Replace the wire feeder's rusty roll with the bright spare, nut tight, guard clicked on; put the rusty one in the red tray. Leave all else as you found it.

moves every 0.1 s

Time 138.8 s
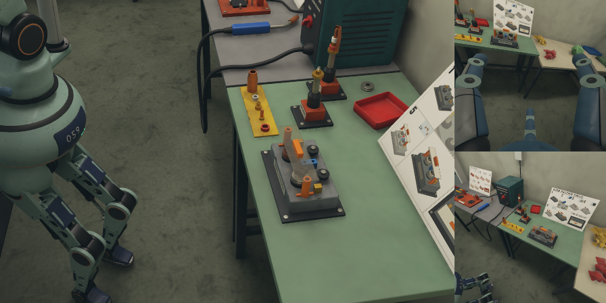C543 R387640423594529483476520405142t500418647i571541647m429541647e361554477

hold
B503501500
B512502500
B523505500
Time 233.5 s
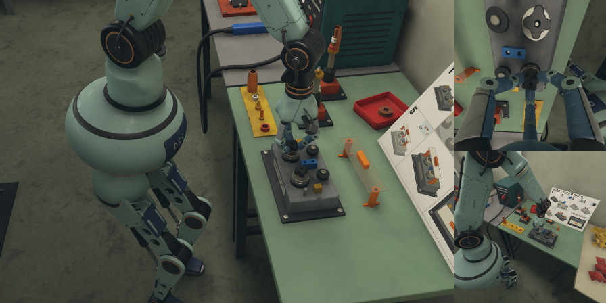C543 R541686460500600500404500528022t500481645i520510646m485508645e488559486

R500500500500497500500t500499500i501500500m499501500
R500500499500491500500t500497500i503501500m497502500
R500500499500472501500t500496500i503502500m497502500
R500500500500454501500
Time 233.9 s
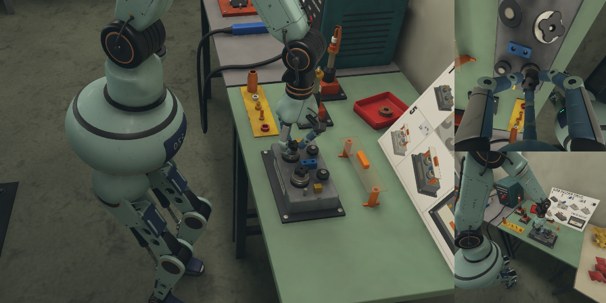C543 R541686459500600500400500497030t500478645i522512646m481509646e488559486

R500500500500446500500t500499500i501500500
R500500500500444500500
R500500500500442500500i499499500
R500500500501444500500i499500500
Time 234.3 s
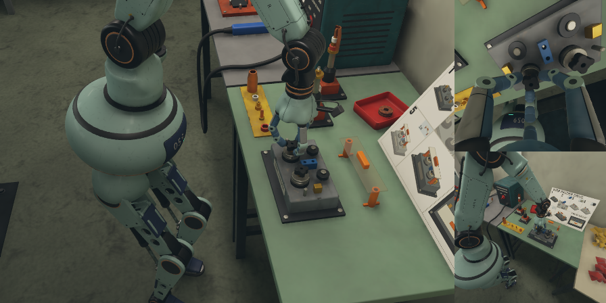C543 R541686460500600500437500423031t500477645i523511646m481510646e488559486

R500500500501443501500m500501500
R500500500500443500500t500498500i500501500m497502500
R500500500500444500500t500497501
R500500500500444500500
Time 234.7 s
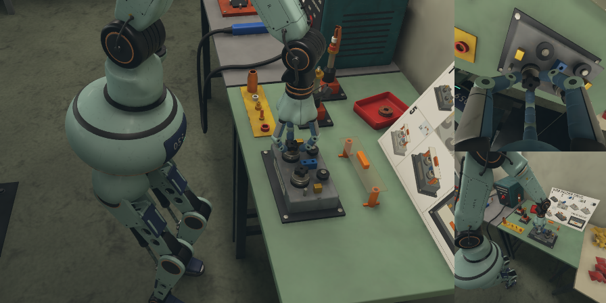C543 R541686460500600500518500402034t500475646i522512646m479512646e488559486

R500500500500444500500t500498501i500501500
R500500499500443500500m499501501
R500500500500444501500
R500500500500444501500
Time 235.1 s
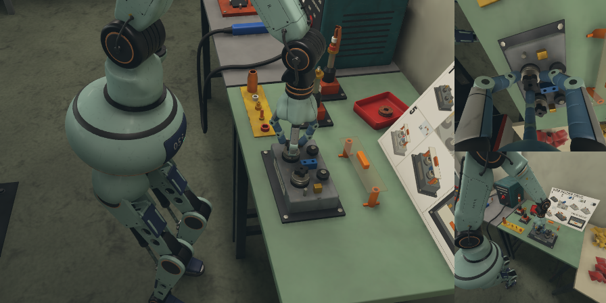C543 R541686460500600500586500449036t500474646i522513646m477513647e488559486

R500500500500443500500
R500500500500443500500
R500500500500443501500t500499500
R500500500500443501500
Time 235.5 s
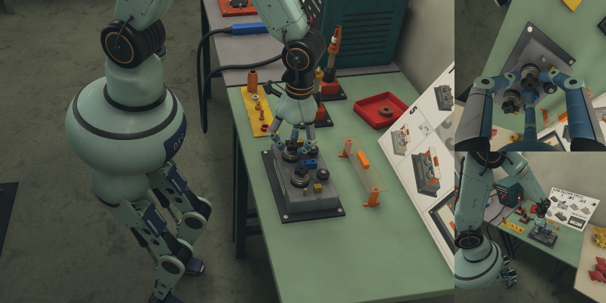C543 R541686459500600500595500532036t500474646i522513646m477513647e488559486

R500500500500443500500
R500500500500443500500
R500500500500445500500
R500500500500445500500
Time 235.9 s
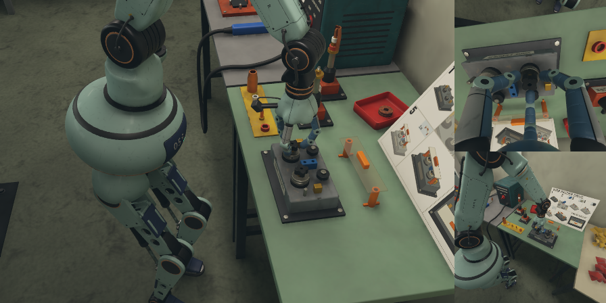C543 R541686459500600500547500588037t500473646i522513646m477513647e488559486

R500500500500443501500
R500500500500448501500
R500500500500467500500
R500500500
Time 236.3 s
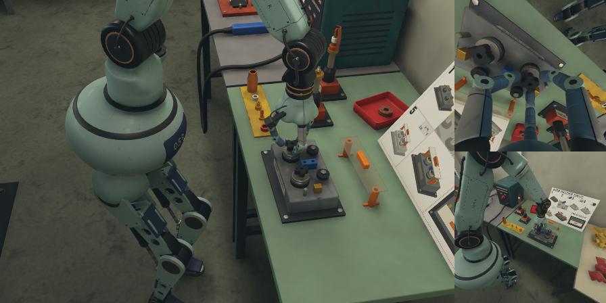C543 R541686459500600500476500597037t500473646i522513646m477513647e488559486

R500500500500498500500
hold
hold
R500500500500501500500t500504500i496498500m505497500
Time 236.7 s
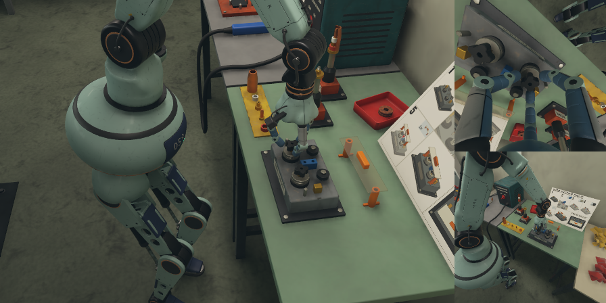C543 R541686459500600500476500597037t500473646i522513646m477513647e488559486

hold
R500500500500501500500t500504500
Rt500504500i496498500m504497499
R500500500500503500500t500504500i496498500m501500499
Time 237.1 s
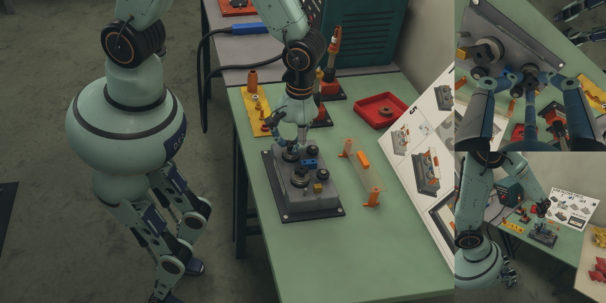C543 R541686460500600500477500597027t500478646i518511647m481511647e488559486

R500500500500508500500t500500501i500499500m502499499
R500500500500527500500t500504498i494496497m508495496
R500500500500547500500t500507496i489494494m513492494
R500500500500555500500i489495495m512492495
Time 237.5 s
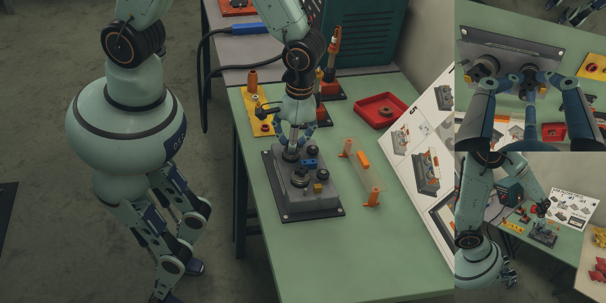C543 R541686460500600500517500599024t500481646i518508646m482511646e488559486

R500500499500556500500t500507497i488496495m513492494
R500500499500557500500t500508497i487495494m515491493
R499500500499556500500t500509496i485494492m516489491
R499500500499557500500t500510496i483493491m518488490
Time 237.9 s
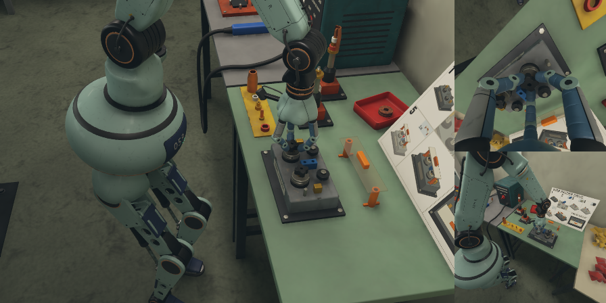C543 R541686459500600500586500551023t500482645i518508646m483511646e488559486

R499500500500556499500
R499500500500557499500t500509496i483494492
R499500500500556500500
R499500501501557500500
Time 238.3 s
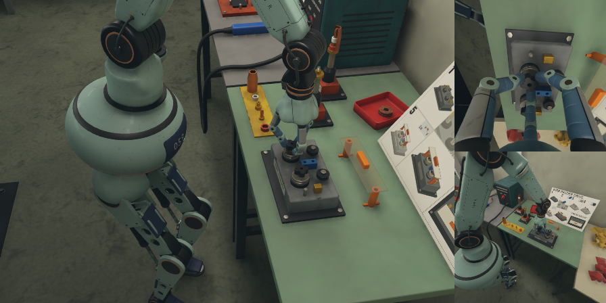C543 R541686459500600500591500458022t500482645i517508645m483511646e488559486

R499500501501557500500
R499500501500556500500
R499500501500557500500
R499500501500556500500
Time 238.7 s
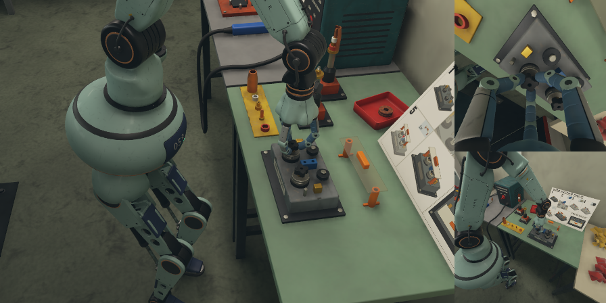C543 R541686459500600500527500404022t500482645i518508646m483511646e488559486

R499500502500557500500
R500500502500556499500
R500500502500557499500
R500500502500557500500
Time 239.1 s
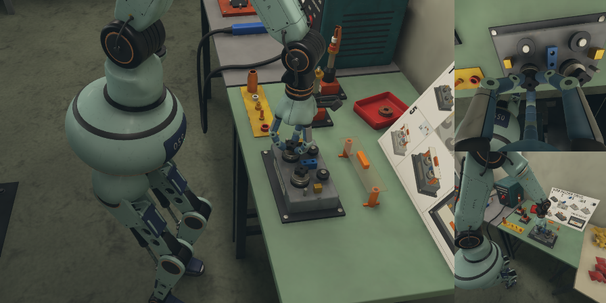C543 R541686459500600500444500417022t500483645i518508646m483512646e488559486

R500500501500556500500t500508496i482494491m518487489
R500500501500555500500
R501500502500557499500
R501500501500556499500
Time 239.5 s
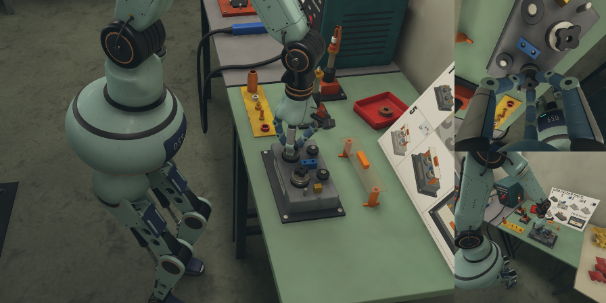C543 R541686459500600500401500487022t500482645i518508646m483511646e488559486

R501500501500553500500
R501500501500534500500
hold
Ri482495491m518488489
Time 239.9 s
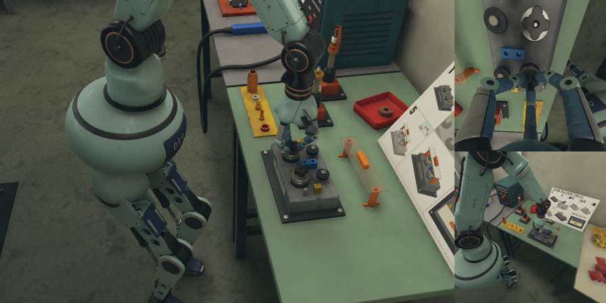C543 R540686459500600500404500528023t500482645i518508646m483511646e488559486

hold
Rt500506497i486496494m514491493
Rt500502499i495499498m505497498
Rt500499500i501500500m499500500
R501500501500497500500t500497500i503502500m497501500
R501500501500491500500t500496500i503502500m496502500
R501500500500472500500
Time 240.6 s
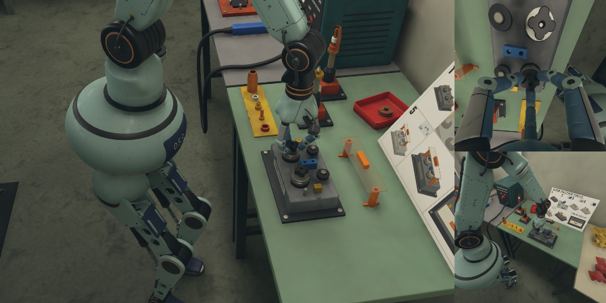C543 R541686460500600500401500517030t500478645i521510646m480513646e488559486

R500500500500452500500m498501500
R500500500500443500500t500498501i501501500m499500500
R500500500500444500500t500498501i501502500m499500500
R500500500500444500500
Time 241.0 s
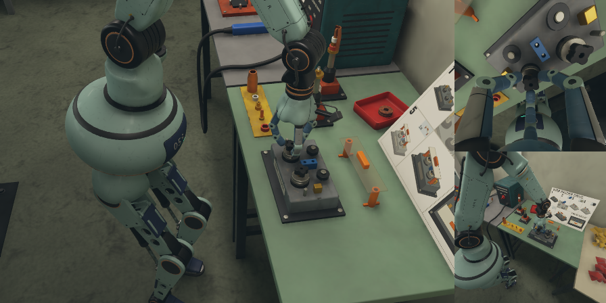C543 R541686460500600500422500438033t500476646i522511646m478513646e488559486

R500500500500442500500t500498500m499500500
R500500500500442500500t500498500
R500500500500442500500i501501500
R500500500500442501500t500499501
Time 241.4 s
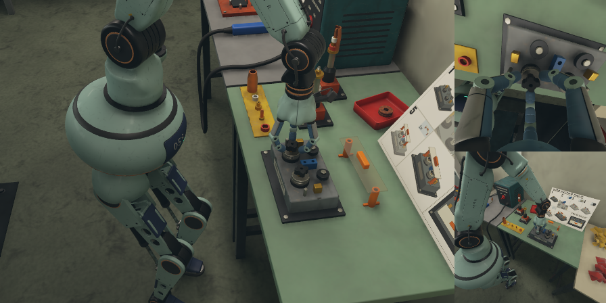C543 R541686460500600500498500400036t500474646i523512646m478513647e488559486

R500500500500442501500i500501501
R500500500500442500500
R500500499500443500500
R500500499500442500500
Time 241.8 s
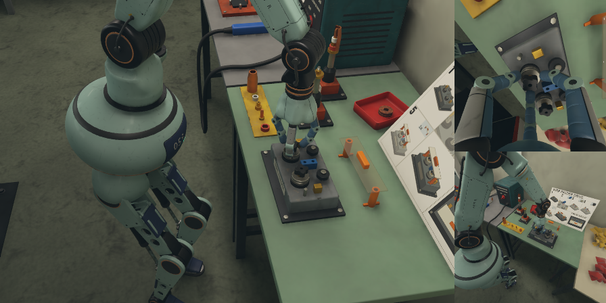C543 R541686459500600500576500435036t500474647i523513647m478513647e488559486

R500500500500443501500
R500500500500443501500
R500500500500443500500
R500500500500442500500
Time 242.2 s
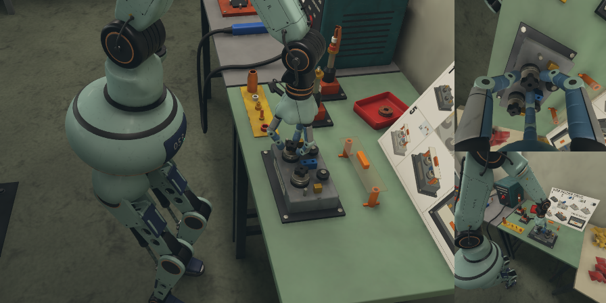C543 R541686459500600500599500517036t500474647i523513647m478513647e488559486

R500500500500442501500
R500500500500442501500
R500500500500444500500
R500500500500443500500
